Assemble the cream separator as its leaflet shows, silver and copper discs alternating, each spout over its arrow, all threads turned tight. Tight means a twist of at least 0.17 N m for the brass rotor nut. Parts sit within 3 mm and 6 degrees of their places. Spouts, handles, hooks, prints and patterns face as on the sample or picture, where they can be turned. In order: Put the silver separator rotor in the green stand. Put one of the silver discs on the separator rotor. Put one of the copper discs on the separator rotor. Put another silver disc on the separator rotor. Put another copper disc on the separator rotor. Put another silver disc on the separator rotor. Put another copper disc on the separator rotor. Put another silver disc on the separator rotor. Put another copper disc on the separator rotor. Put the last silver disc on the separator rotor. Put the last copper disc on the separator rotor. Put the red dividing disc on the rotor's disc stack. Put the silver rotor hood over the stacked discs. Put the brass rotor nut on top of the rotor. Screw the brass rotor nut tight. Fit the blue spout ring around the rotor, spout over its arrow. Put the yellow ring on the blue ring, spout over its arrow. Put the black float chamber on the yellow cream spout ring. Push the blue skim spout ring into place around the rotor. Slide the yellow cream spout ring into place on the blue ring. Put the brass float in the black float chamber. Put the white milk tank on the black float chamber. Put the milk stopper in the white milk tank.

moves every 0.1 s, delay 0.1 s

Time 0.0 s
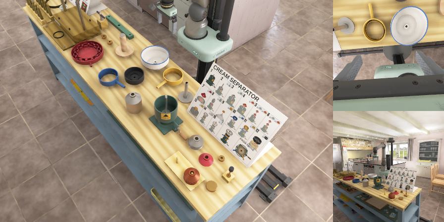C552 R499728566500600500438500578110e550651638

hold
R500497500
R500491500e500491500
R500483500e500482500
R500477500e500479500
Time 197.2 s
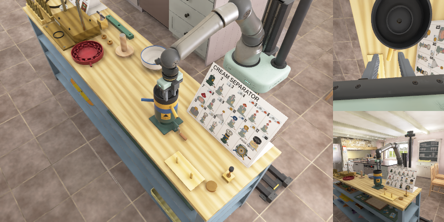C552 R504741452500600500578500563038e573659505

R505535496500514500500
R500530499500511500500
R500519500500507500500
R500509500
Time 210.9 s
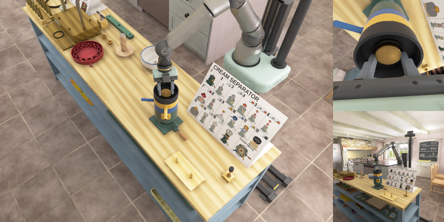C552 R498753469505595470599500515065e568654518

hold
R500495500
R500487500
R500475505501498500500
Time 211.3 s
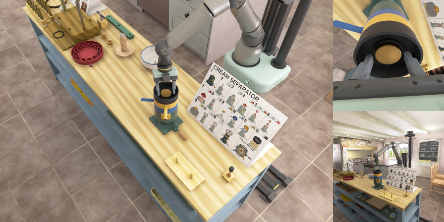C552 R498752469505595470599500515065e568654519

R498465512501494500500
R496468521502489500496
R495484531503485500500
R494499536503483501496
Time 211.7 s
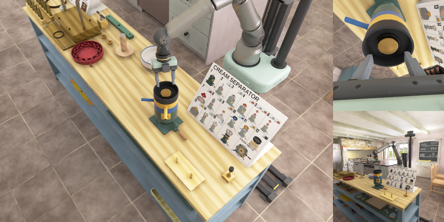C552 R497739476508596473596500528061e570650524

R494506537503482501500
R494511536503482501497
R494514537504482502500
R494516537504482502497
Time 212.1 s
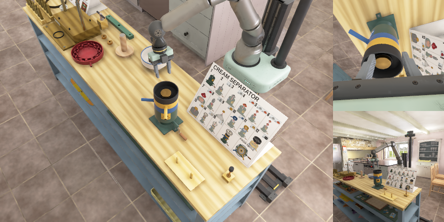C552 R494742492513597480585500553054e567651528

R494517537503482502500
R494519537502482502497
R495520537503482503500
R494521536503483503496
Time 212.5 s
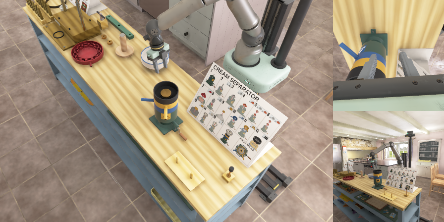C552 R492750509514598488567500574048e563652532

R494521536502483503500
R494521538502482503497
R494521537502482503500
R494523537502482504497
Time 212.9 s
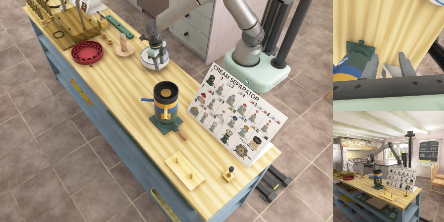C552 R489759526511599495544500590041e558654537

R494523537501482504500
R494523536501482503497
R494524537501482503500
R494525537501483504496
